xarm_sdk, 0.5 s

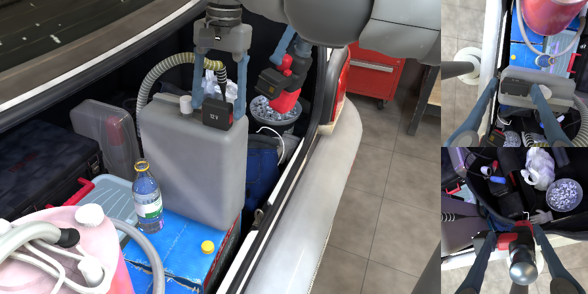R 451 -367 495, 33 3 -94, -41 -90 -17, 86. L 570 -55 515, 4 15 -99, 96 -27 0, 78. Camera 440 584 922, 15 -77 -62, -98 -19 0
right.set_servo_cartesian([450.9, -366.6, 495.1, -169.6, -16.6, -27.4])
right.set_gripper_position(593)
left.set_servo_cartesian([570.4, -55.3, 515.4, -179.9, -8.7, 74.2])
left.set_gripper_position(535)

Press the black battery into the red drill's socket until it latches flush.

right.set_servo_cartesian([449.9, -366.5, 498.4, -169.4, -16.3, -27.5])
right.set_gripper_position(480)
left.set_servo_cartesian([568.8, -59.5, 551.1, -180.0, -9.3, 82.3])
